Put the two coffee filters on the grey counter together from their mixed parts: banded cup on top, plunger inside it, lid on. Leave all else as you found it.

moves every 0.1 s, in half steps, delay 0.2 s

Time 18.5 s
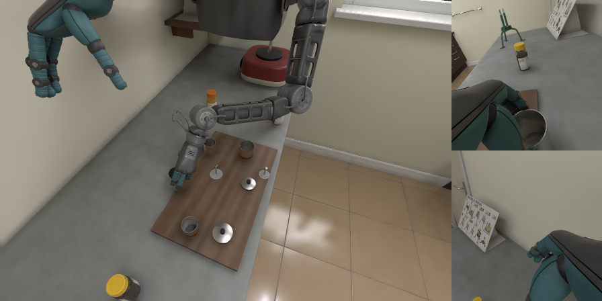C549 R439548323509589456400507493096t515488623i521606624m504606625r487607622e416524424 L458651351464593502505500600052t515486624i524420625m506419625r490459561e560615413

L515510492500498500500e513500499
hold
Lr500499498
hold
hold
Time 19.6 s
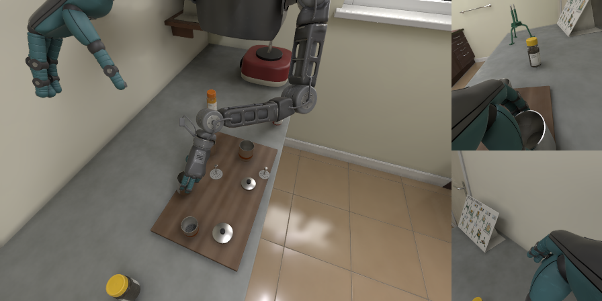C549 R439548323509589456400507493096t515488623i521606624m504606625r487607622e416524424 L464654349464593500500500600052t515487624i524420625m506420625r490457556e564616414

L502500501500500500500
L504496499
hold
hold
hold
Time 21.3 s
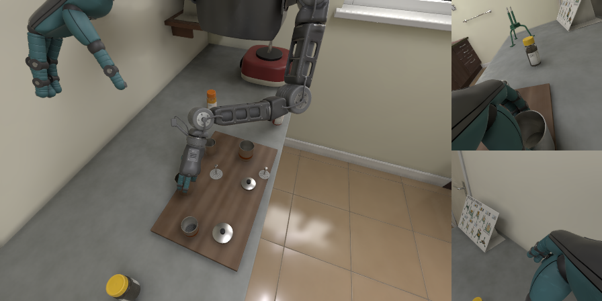C549 R439548323509589455400507493096t515488623i521606624m504606625r487607622e416524424 L462655349475597497500503600052t515487624i524420625m506420625r490457556e558615412

Lt500501500i500499500m500499500
Lt500503500i500497500m500497500
Lt500505500i500495500m500495500
Lt500511500i500490500m500490500r500501504
Lt500508500i500493500m500492500r500501505
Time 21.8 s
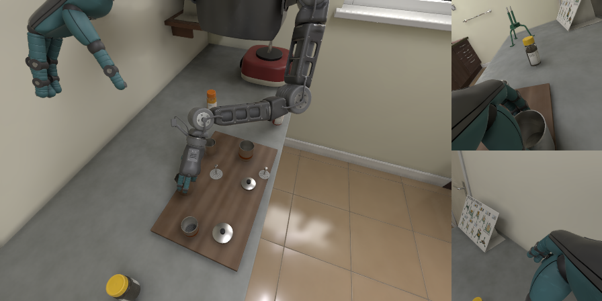C549 R439548323509589456400507493096t515488623i521606624m504606625r487607622e416524424 L462655349475597497500503600057t515489625i524417625m506417625r490457556e558615412

Lm500496500r500500507
L500496500r500501506
L500474500r500501505
L502450501
L513440506500496500500
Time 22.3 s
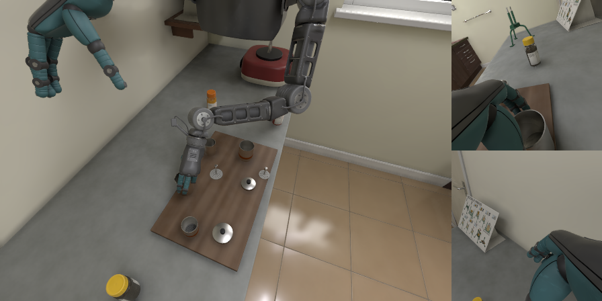C549 R439548323509589456400507493096t515488623i521606624m504606625r487607622e416524424 L462655350475597497500503600073t515497625i524409626m506409625r490459564e558615413

L530444519499490502500
L555454539501482502500e539512515
L574466552501476502500e554516528
L587476558501470502500e559520542
L590484563501468504500e559520550
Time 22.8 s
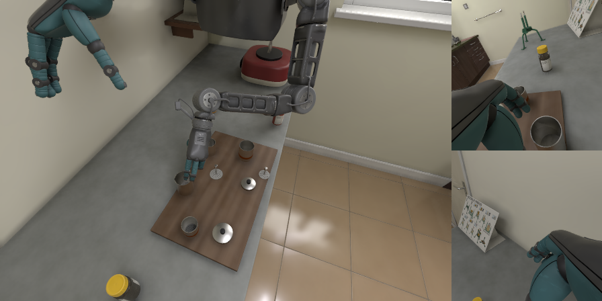C549 R439548323509589456400507493096t515488623i521606624m504606625r487607622e416524424 L470640355474596494491503600073t515498625i524409626m506409625r490459566e563616413

L592490564501466504500e557518554
L592496564501464502500e557514556
L592500564501464502500e556510558
L592504564501466502500e560506561
L592508564501466502500e563500564
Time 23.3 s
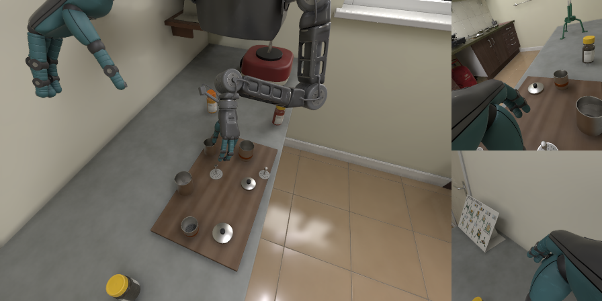C549 R439548323509589456400507493096t515488623i521606624m504606625r487607622e416524424 L494637371473595487461502592073t515498625i524409626m506409625r490459566e578620426

L589512561499468502500e565494562
L580518556499474502500
L568524546501482502500
L547530532502488501500
L527532516
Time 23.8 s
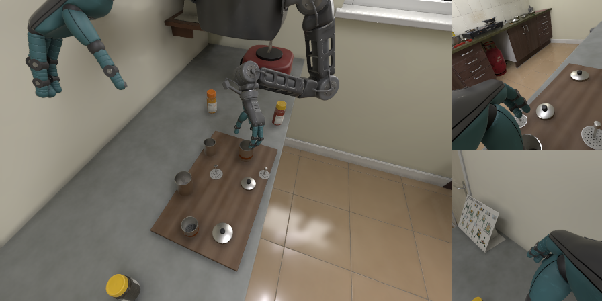C549 R439548323509589456400507493096t515488623i521606624m504606625r487607622e416524423 L517640387475595480438500579073t515498625i524409626m506409625r490459566e595620442

L509522507
L504508501
L500500500
hold
hold
hold
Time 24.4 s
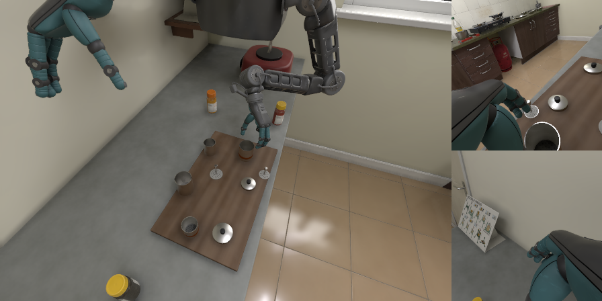C549 R439548323509589456400507493096t515488623i521606624m504606625r487607622e416524423 L522645390475595479436500577073t515498625i524409626m506409625r490459566e602617448

L494516498
L488530497
L487538494e493504496
L488538492
L492534491
L493526496
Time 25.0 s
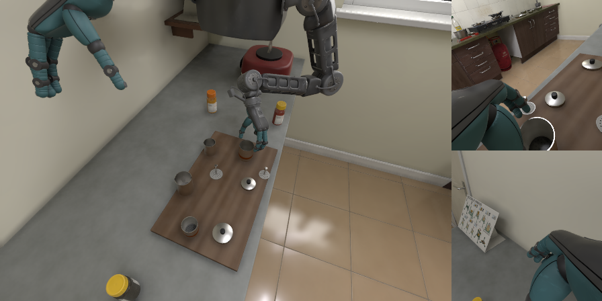C549 R439548323509589456400507493096t515488623i521606624m504606625r487607622e416524423 L520650389475595480436500576073t515498625i524409626m506409625r490459566e601618448

L497514497
L498504499
hold
hold
Lt500489500i500511500m500512500
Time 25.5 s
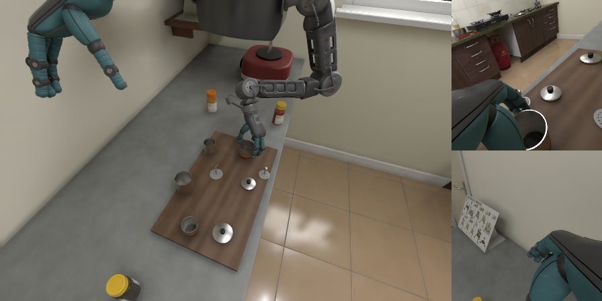C549 R439548323509589456400507493096t515488623i521606624m504606625r487607622e416524424 L519656388475595479436500576073t515498625i524409626m506409625r490459566e600618448

hold
Lt500489500i500511500m500512500
Lt500497500
Lt500499500i499501500m500501500
Lt500492500i499502500m500503499r500500499
Lt500484498i499505499m500506498r500500497
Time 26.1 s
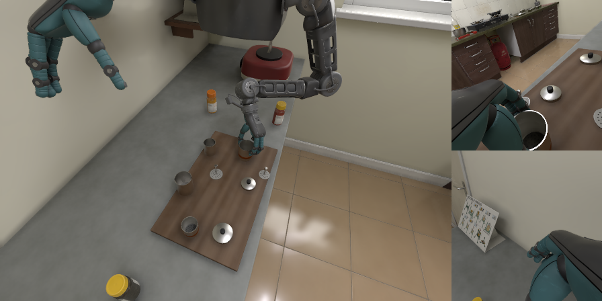C549 R439548323509589456400507493096t515488623i521606624m504606625r487607622e416524424 L519655388475595480436500576054t516490625i524421626m506420626r490459566e600618448

Lt500483498i500506499m500507498
L499486498499502502500t500483498i499509499m500509498r500500497
L497462497499504502500t501484498m500510498r500500497
L485442487500510500500i499509499
L465432471500518500500r500500497e473506455
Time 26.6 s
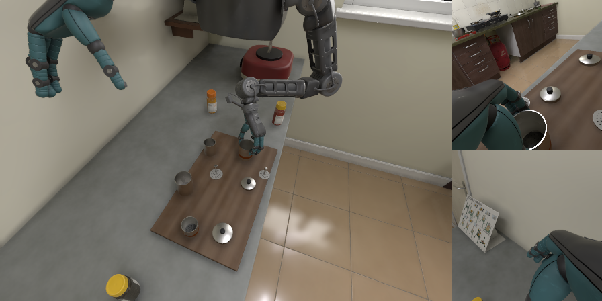C549 R439548323509589456400507493096t515488623i521606624m504606625r487607622e416524424 L518654388475595480436499577052t515488625i524421625m506420625r490459562e600618448

L442434454498524499500e459508438
L429444444498530499500r500499497e448508433
L421458442500534500500e444504434
L418466439500536500500e446498433
L417472435500536500500t501483498r500499499
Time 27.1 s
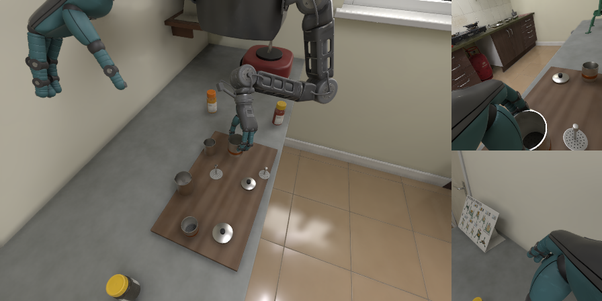C549 R439548323509589455400507493096t515488623i521606624m504606625r487607622e416524423 L505638378471595485453500588052t515488624i524421625m506420625r490459558e592620437

L415478434500536500500
L415486434500536500500
L415490434499534502500
L420494438499528502500e449478446
L428500446499522502500
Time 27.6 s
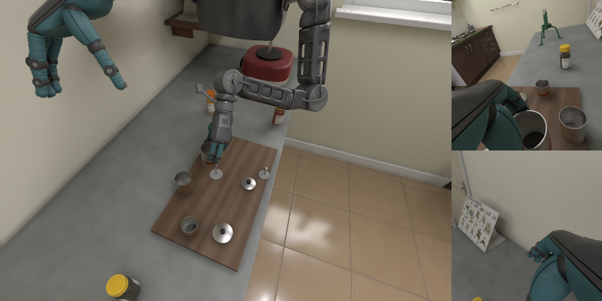C549 R439548323509589455400507493096t515488623i521606624m504606625r487607622e416524424 L482632362469595495485500599052t515488624i524421625m506420625r490458557e577618420

L442508456499516502500
L457516469
L476516481500504500500
L490510493
hold
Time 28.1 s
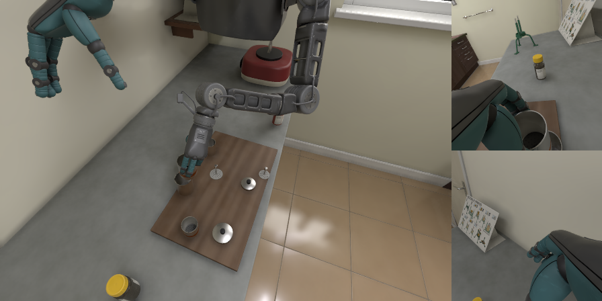C549 R439548323509589456400507493096t515488623i521606624m504606625r487607622e416524424 L466633350468595500500500600052t515488624i524421625m506420625r490458557e564613410

hold
L502500501
hold
hold
hold
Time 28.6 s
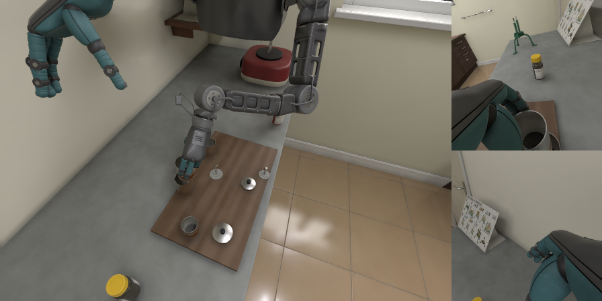C549 R439548323509589456400507493096t515488623i521606624m504606625r487607622e416524424 L466634350468595500501500600052t515488624i524421625m506420625r490458557e563613409

L502500499
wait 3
L496500499
L492502500
L489504501
L489504501
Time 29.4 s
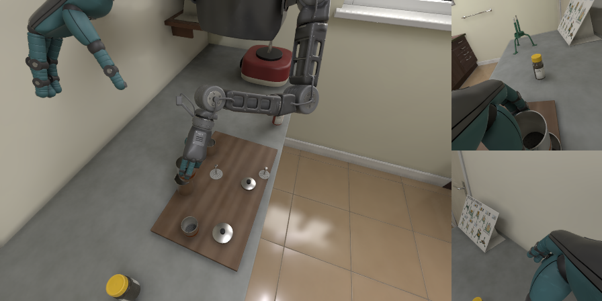C549 R439548323509589456400507493096t515488623i521606624m504606625r487607622e416524424 L466634349468595500501500600052t515488624i524421625m506420625r490458557e563613409

L490504499
L488504499e495494490
L490504499e495492488
L492504498e496492491
L494508500e498494493
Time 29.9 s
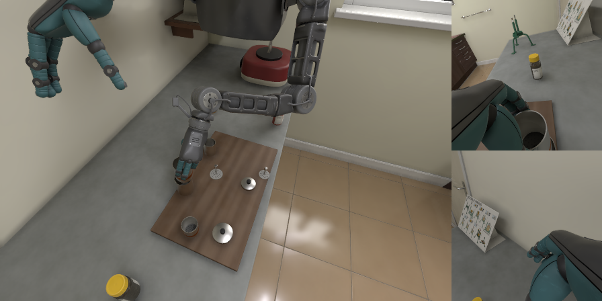C549 R439548323509589456400507493096t515488623i521606624m504606625r487607622e416524424 L463635350468595501501500600052t515488624i524421625m506420625r490458557e561613409

L496510499e502496492
L501510498e504496493
L502510501e505498495
L499512502
L500512500
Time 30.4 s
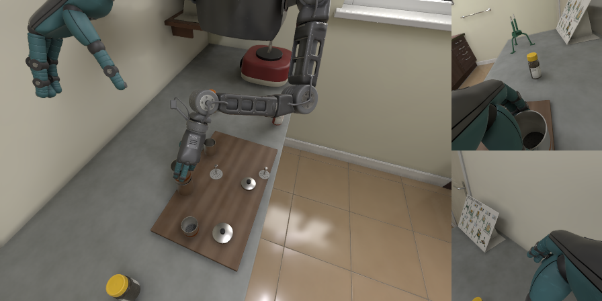C549 R439548323509589456400507493096t515488623i521606624m504606625r487607622e416524424 L462637349468595500500500600052t515488624i524421625m506420625r490458557e561611407

L500510500
hold
hold
Lt501485498i500507499m500508498r500499499
Lt500493500i500503500m500504500
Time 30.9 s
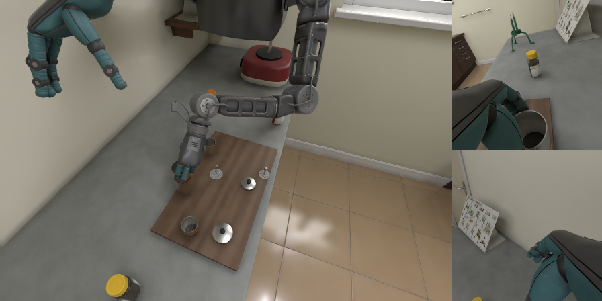C549 R439548323509589456400507493096t515488623i521606624m504606625r487607622e416524424 L462640349468595500501500600052t516488624i524421625m506421625r490457556e562611407

Lt500501500i500499500m500499500r500501500
L500502500t500502500i500497500m500497500r500501501
Lt500504500i500495500m500495500
Lt500507500i499491500m500491500r500501503
Lt499505500m500493500r500501505
Li500496500m500496500r500502506
Lr500501506
L500482500
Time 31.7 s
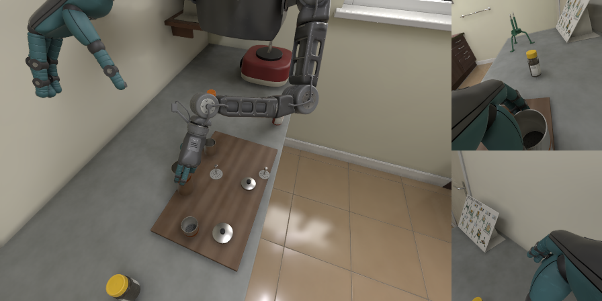C549 R439548323509589456400507493096t515488623i521606624m504606625r487607622e416524424 L462640349468595500501500600068t516495625i523412626m506412625r490459559e562612407

L500460500r500500503
L503446490500498500500
L509450477
L520466452500494500500
L532482426500492500500
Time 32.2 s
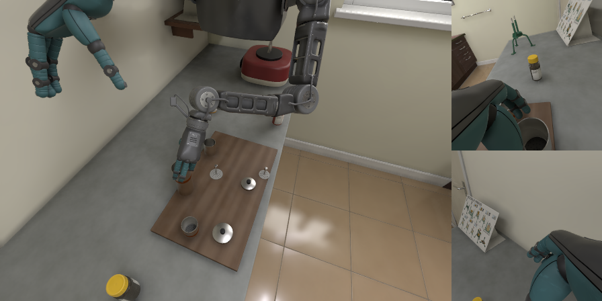C549 R439548323509589456400507493096t515488623i521606624m504606625r487607622e416524424 L462633349467595500500500600070t515496625i524411626m506411625r490460566e561610405

L538502411499490502500e512478474
L540516405499488502500
L540532405499486502500
L534544412499486502500
L525554428498488501500
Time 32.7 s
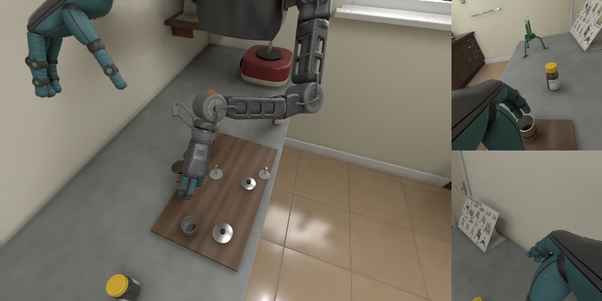C549 R439548323509589455400507493096t515488623i521606624m504606625r487607622e416524424 L470630330467594498492500600070t515496625i524411626m506411625r490460566e562605399

L515560446498490501500
L505560466
L499550483
L497530495
hold
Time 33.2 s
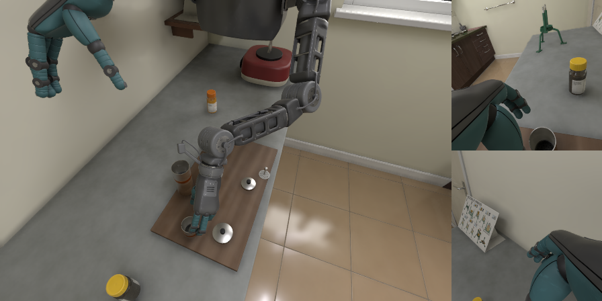C549 R439548323509589456400507493096t515488623i521606624m504606625r487607622e416524423 L476644312466594494483500599070t515496625i524411626m506411625r490460566e559604398

L500502500
hold
Lt500498500i500502500m500502500
L498512499t500497500i500501500
L492526498t500499500m500501500
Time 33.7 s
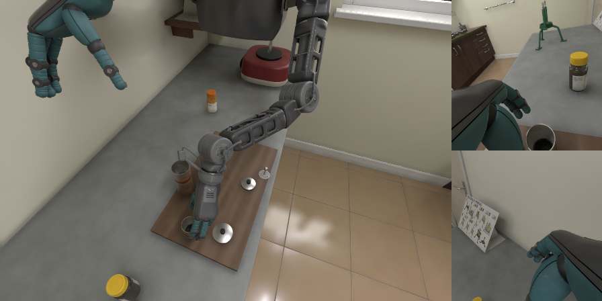C549 R439548323509589456400507493096t515488623i521606624m504606625r487607622e416524423 L475648311466594494483500599070t515496625i524411626m506411625r490460566e557604398

L488536499t500496500i500502500m500502500
L485538500500498500500t500499500i500501500m500501500
L488534499t500496500i500502500m500503500
L490526499t500501500m500501500
L494516498t500501500
